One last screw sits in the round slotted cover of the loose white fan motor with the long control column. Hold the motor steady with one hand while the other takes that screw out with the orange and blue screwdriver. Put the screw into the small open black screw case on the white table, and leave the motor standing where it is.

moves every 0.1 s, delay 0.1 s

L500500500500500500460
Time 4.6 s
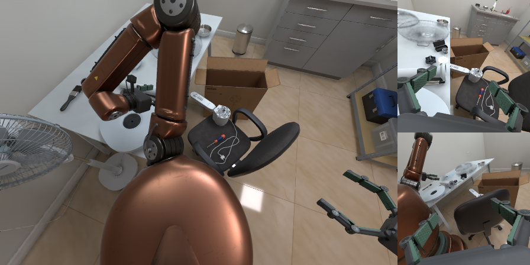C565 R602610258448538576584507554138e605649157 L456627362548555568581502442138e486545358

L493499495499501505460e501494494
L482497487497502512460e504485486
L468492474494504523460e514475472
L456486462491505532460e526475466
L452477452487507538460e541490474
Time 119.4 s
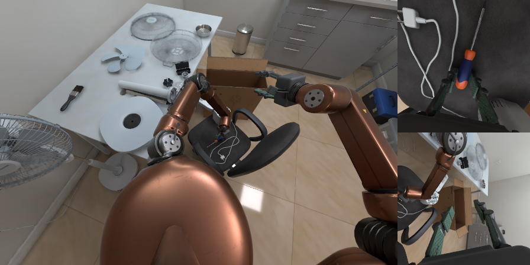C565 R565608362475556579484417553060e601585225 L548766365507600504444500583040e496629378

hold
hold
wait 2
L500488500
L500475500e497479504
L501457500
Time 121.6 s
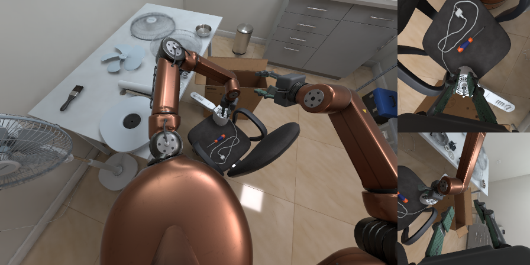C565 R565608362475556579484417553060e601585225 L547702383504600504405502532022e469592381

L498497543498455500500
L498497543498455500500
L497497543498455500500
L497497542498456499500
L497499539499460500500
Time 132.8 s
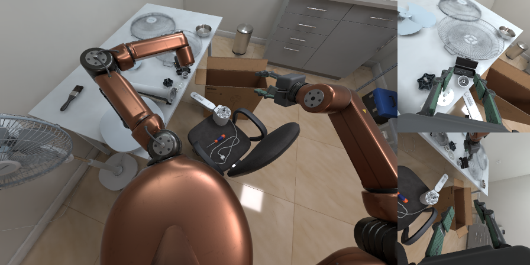C565 R565608362474556579484417553060e601586226 L472649445481566573597499526070e409586356

L501494494502500501500
hold
hold
hold
hold
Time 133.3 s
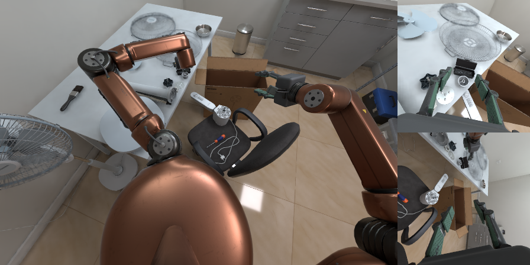C565 R565608362475556579484417553060e601586225 L472648444481564574597499526070e409586356

hold
hold
hold
hold
hold
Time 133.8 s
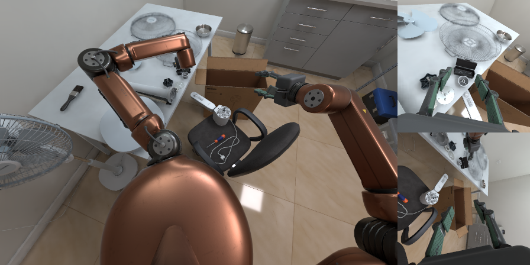C565 R565608362475556579484417553060e601586225 L472648444481564574597500526070e409586356

done
